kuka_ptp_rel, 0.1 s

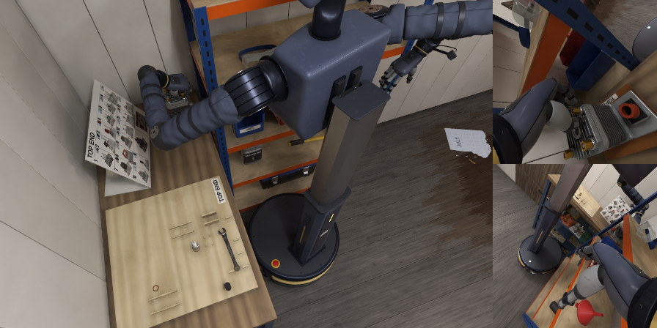R joints 72 143 -118 115 124 -70 -132, 17 -467 242, 0 0 -100, 13 99 0, 96, tips 15 -12 123, 21 106 124, 4 106 125, -13 107 122, -28 104 102. L joints 38 40 -38 77 89 -75 -100, 562 230 186, 33 -10 -94, 29 96 0, 17, tips 15 -24 125, 15 -69 126, 7 -43 74, -10 -40 66, -21 -39 60. Torso joints 932. Base. Camera -420 559 1135, 47 -30 -83, -58 -81 -4

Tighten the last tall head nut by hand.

R: PTP_REL {A1 0.01, A2 -0.05, A3 0.01, A4 -0.03, A5 0.01, A6 -0.01, A7 0.03}
L: PTP_REL {A1 1.84, A2 -1.27, A3 -0.81, A4 -2.55, A5 -0.27, A6 -1.89, A7 2.61}
